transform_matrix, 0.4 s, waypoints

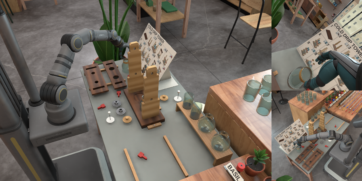R 541 377 137, 0 0 -100, 96 26 0, 65, tips 13 0 104, 18 77 105, 4 78 105. Base. Camera 169 -904 1011, 24 70 -67, 94 -34 -3
matrix: -0.264 0.965 -0.002 0.541 0.965 0.264 0.000 0.377 0.001 -0.002 -1.000 0.137; gripper: 0.065; thumb: 0.013 0.000 0.104; index: 0.018 0.077 0.105; middle: 0.004 0.078 0.105
base: 0.000 0.000 0.000

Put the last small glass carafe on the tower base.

matrix: -0.264 0.965 -0.001 0.541 0.965 0.264 0.001 0.376 0.001 0.000 -1.000 0.129; index: 0.018 0.078 0.105
